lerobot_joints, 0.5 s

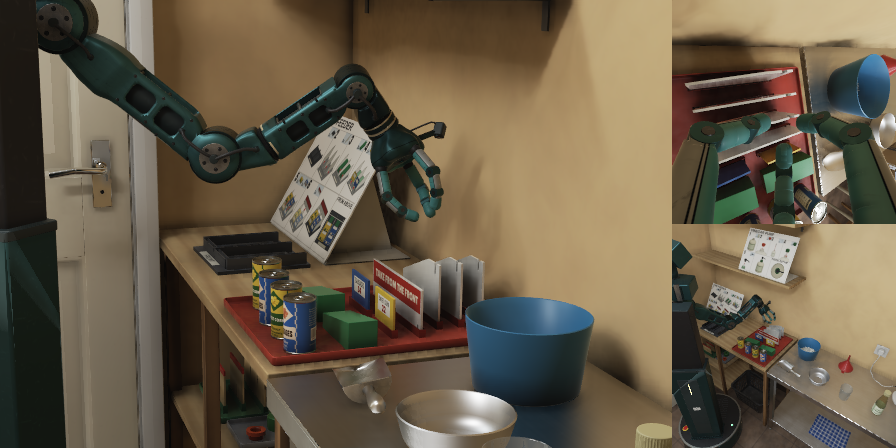R joints 59 43 82 15 -90 99, 375 -544 196, -13 -58 -80, -94 -17 28, 31, tips 0 -24 152, 20 12 152, -20 12 152. Torso joints 723. Base. Camera -1314 -1400 587, 83 51 -22, 52 -85 1
{"j1.pos": 58.5, "j2.pos": 43.0, "j3.pos": 81.5, "j4.pos": 15.0, "j5.pos": -89.7, "j6.pos": 99.2, "grip.pos": 21, "thumb_x.pos": 0.0, "thumb_y.pos": -24.4, "thumb_z.pos": 152.0, "index_x.pos": 20.1, "index_y.pos": 11.6, "index_z.pos": 152.4, "middle_x.pos": -20.0, "middle_y.pos": 11.6, "middle_z.pos": 152.4, "t1.pos": 722.9, "forward.pos": 0.0, "left.pos": 0.0, "turn_left.pos": 0.0}

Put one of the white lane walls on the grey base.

{"j1.pos": 59.9, "j2.pos": 38.0, "j3.pos": 82.7, "j4.pos": 12.1, "j5.pos": -72.5, "j6.pos": 126.9, "grip.pos": 21, "thumb_x.pos": 0.0, "thumb_y.pos": -24.2, "thumb_z.pos": 152.0, "index_x.pos": 20.1, "index_y.pos": 12.2, "index_z.pos": 152.5, "middle_x.pos": -20.1, "middle_y.pos": 12.2, "middle_z.pos": 152.5, "t1.pos": 722.9, "forward.pos": 0.0, "left.pos": 0.0, "turn_left.pos": 0.0}
